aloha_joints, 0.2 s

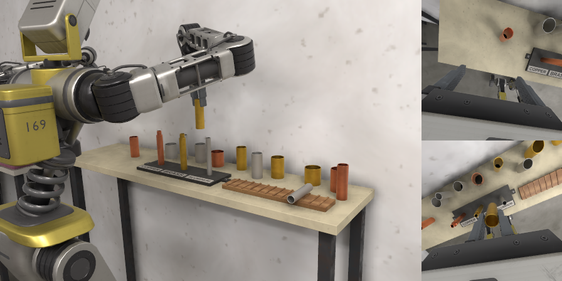R joints 106 30 -84 94 -81 101 -101, 458 -108 240, 10 -3 -99, -23 -97 0, 28. L joints 101 73 -84 120 -86 96 -134, 389 304 191, 18 0 -98, -2 -100 0, 110. Torso joints 414. Base. Camera -481 -879 393, 77 60 -22, 61 -79 -4
[1.768, 1.281, -1.469, 2.102, -1.502, 1.671, -2.336, 1.00, 1.843, 0.516, -1.471, 1.640, -1.419, 1.767, -1.764, 0.25, 0.414, 0.000, 0.000, 0.000]

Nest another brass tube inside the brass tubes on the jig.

[1.769, 1.281, -1.468, 2.101, -1.501, 1.671, -2.337, 1.00, 1.849, 0.379, -1.463, 1.583, -1.411, 1.764, -1.707, 0.00, 0.413, 0.000, 0.000, 0.000]
